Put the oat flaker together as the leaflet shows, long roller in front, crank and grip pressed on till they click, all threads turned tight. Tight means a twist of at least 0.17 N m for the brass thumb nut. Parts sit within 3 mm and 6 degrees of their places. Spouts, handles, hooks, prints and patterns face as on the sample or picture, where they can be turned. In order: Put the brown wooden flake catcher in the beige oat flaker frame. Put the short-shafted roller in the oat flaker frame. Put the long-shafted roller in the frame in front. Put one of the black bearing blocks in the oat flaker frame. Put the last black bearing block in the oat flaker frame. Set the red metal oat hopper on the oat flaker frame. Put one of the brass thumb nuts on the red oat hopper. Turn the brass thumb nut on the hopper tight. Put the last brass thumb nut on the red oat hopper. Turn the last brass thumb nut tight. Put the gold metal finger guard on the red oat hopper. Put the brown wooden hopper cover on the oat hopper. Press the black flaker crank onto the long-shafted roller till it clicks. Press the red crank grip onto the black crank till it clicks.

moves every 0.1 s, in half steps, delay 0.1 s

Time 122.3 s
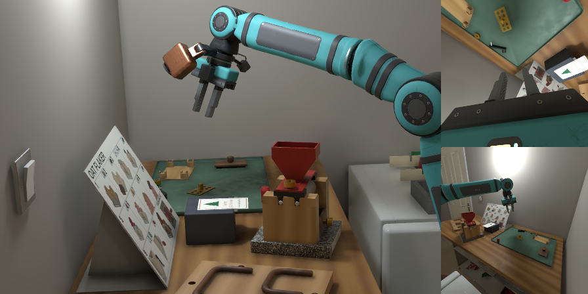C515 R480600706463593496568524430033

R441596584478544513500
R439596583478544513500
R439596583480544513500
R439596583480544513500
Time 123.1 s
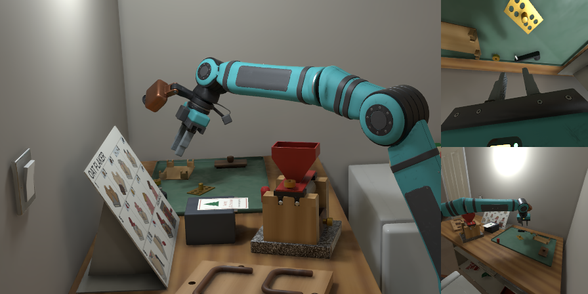C515 R461632733448585496523509403033

R442590580480542512500
R460564557486530509500
R479534530
hold
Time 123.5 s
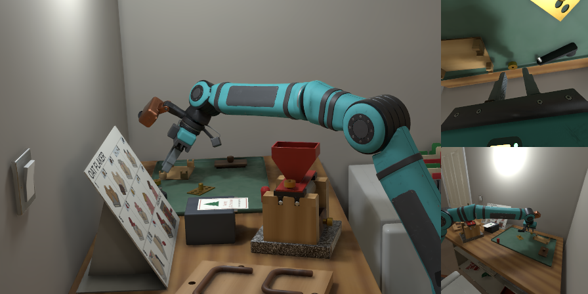C515 R453645744443582498504500400033

hold
hold
hold
hold
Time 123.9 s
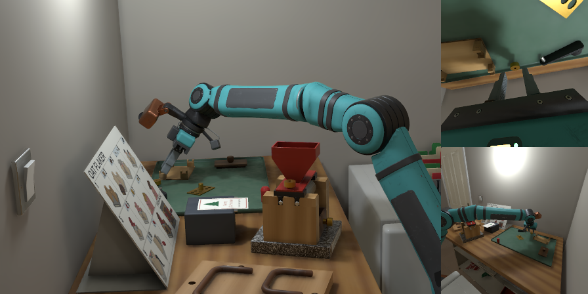C515 R453645744443582498503500400033

R501496496
hold
R500494496
R501494496
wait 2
R493512497
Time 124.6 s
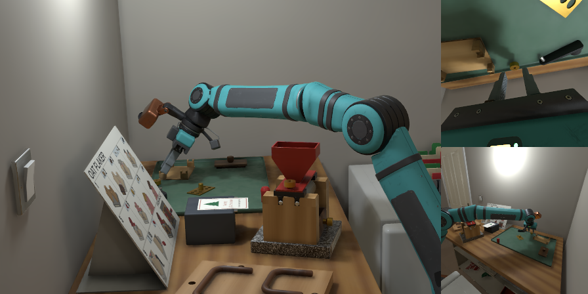C515 R453645744443582498503500400033

R482526497
R471540497
R469542496
R475534497
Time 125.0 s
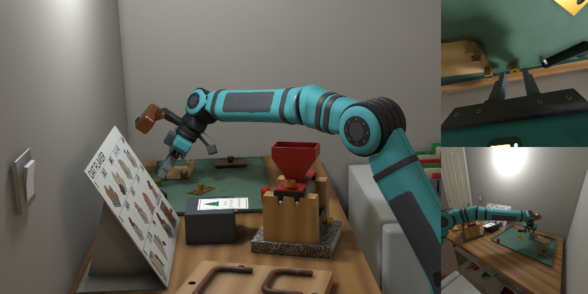C515 R449650744443582498503500400033

R484520496
R493508497
hold
hold
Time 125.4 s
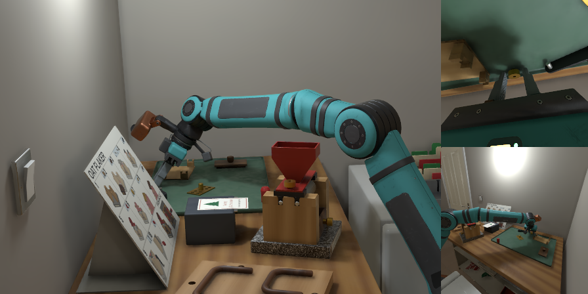C515 R447653744443582498503500400033

R503496499500502500478
R503496499
hold
hold
hold
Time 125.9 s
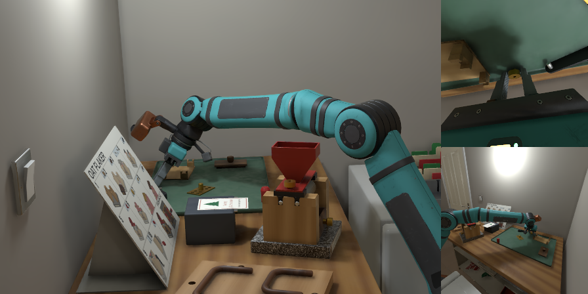C515 R447653744443582499502500400023

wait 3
R501468498
R503440497
R512418486
R528418473
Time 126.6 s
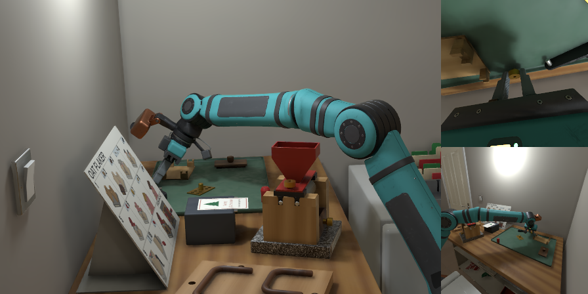C515 R447648744443582499502500400023

R551428447
R573440426502502501500
R589448411
R597452403500502500500
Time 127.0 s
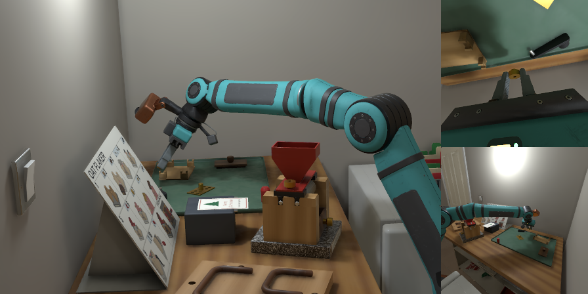C515 R455638736443582499502500400023

R598456401498502499500
R598458401498502499500
R598460399500504500500
R598460399
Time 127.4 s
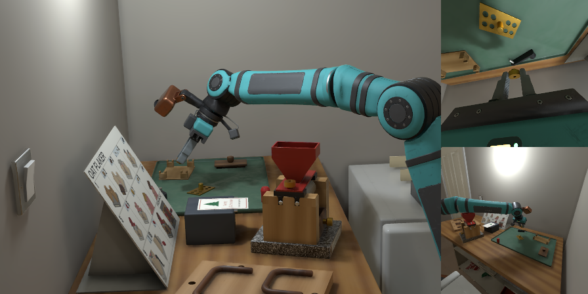C515 R470631720442582500500500400023

R599462397
R599466397501502498500
R598470395
R598474395498502499500
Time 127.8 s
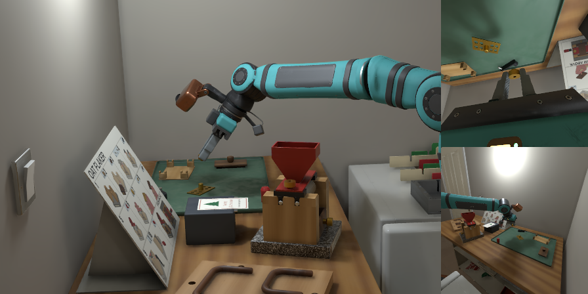C515 R485626704442582501499501400023

R597478392498502499500
R597480392
R597482392500502500500
R597482392500504500500
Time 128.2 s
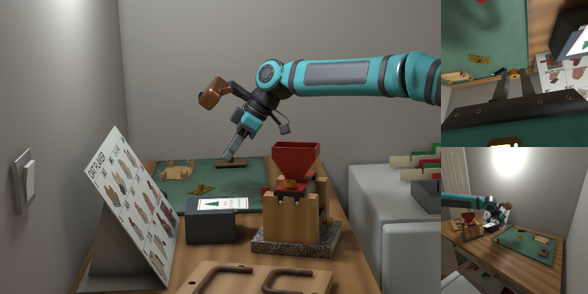C515 R500622687442582502497500400023

R597480392
R595478392
R594474393
R592470393501502498500
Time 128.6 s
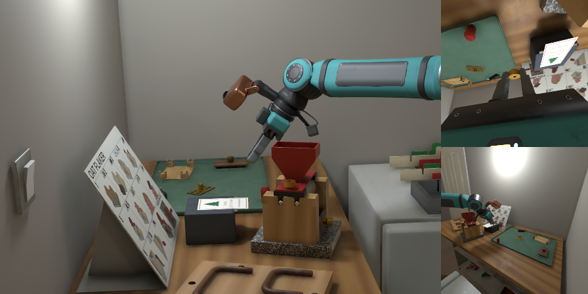C515 R515620670442582503496500400023

R591464392
R587460390498504499500
R585458390
R580460396
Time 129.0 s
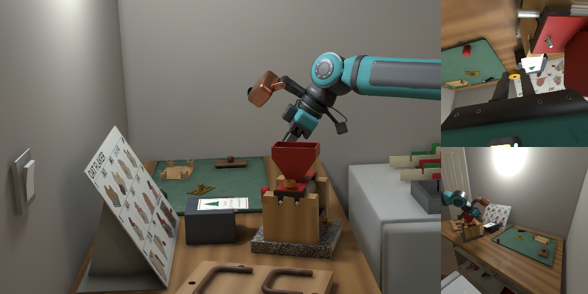C515 R529614653443582504494500400023

R560480425500502500500
R534502458
R515514484
hold
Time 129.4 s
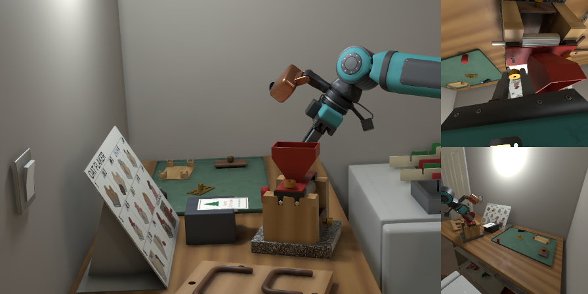C515 R538612641443582504493500400023

hold
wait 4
R501498503
hold
hold
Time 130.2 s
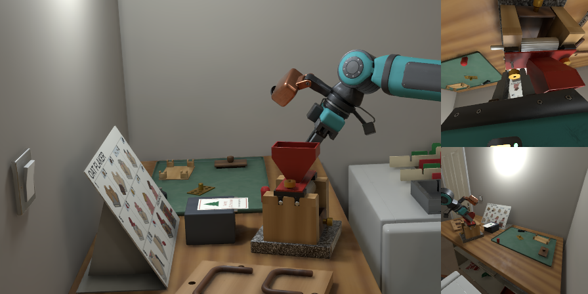C515 R538613641443582504493500400023

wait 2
R502500501
R503504499499500497500
R503506499500500496500
R503510499
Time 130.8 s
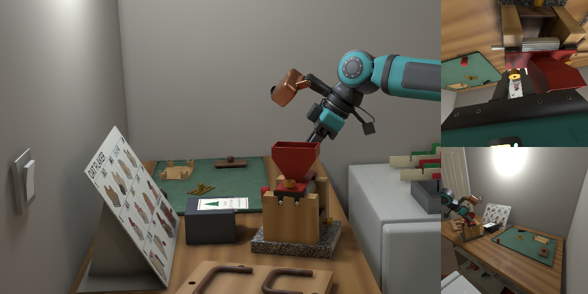C515 R538613641443582504493500400023

R502512501
R502514501
R502514501
R503514499
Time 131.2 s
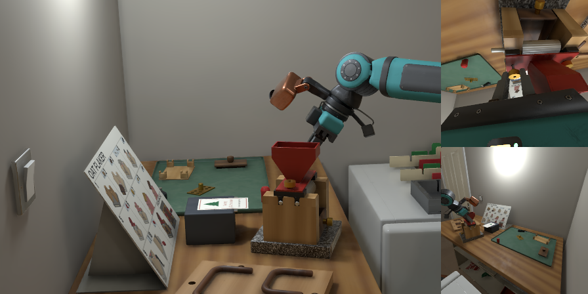C515 R538616641444583504493500400023

R504512500
R504508500
R503498499
hold
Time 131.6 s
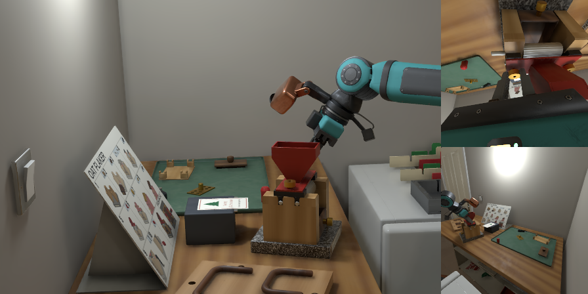C515 R538617641444583504493500400023

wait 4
R503498499500500500510
R503498499498498499509
hold
hold
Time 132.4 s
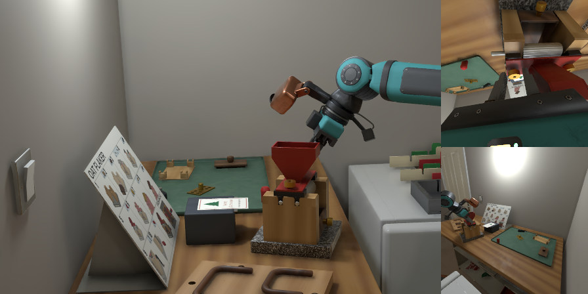C515 R538617641444583504493500400032

R502498501500500500500
hold
hold
R502500501503494486500
R502502501507486473500
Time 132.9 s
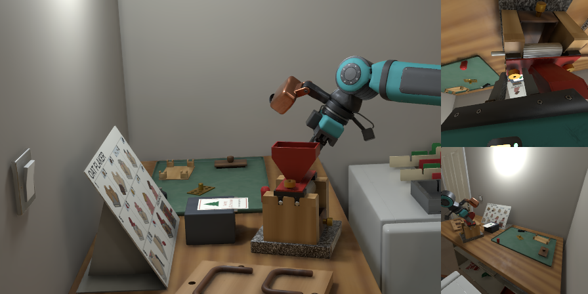C515 R538617641445584503494500400032

R502502501509480462500
R502502501508478458500
R504500500506478457500
R504500500506476457500
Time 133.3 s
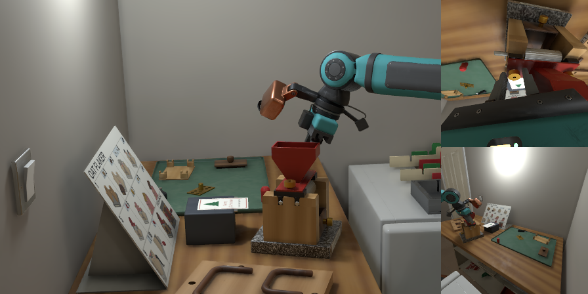C515 R538618641464593502506504400032

R504500500504476457500
R504498500504474458500
R504496500502476458500
R504498500501476460500
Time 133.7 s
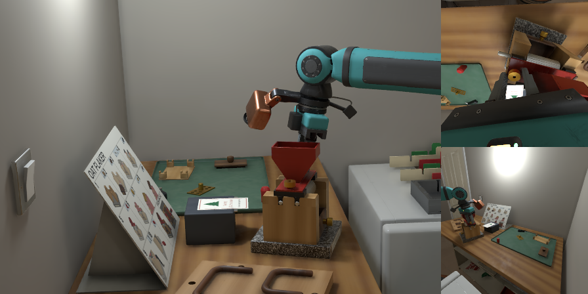C515 R538618641487599501521504402032

R503498499501478470500
R503498499500480483500
hold
hold
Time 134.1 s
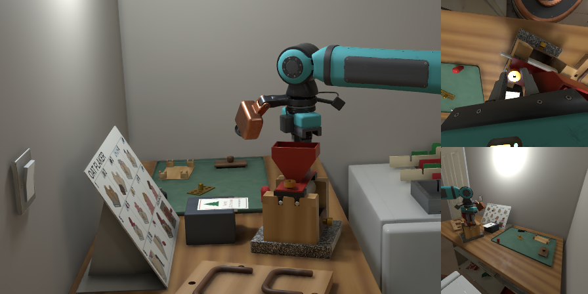C515 R538618641500600501532501405032

hold
R502498501500498500500
hold
hold
hold
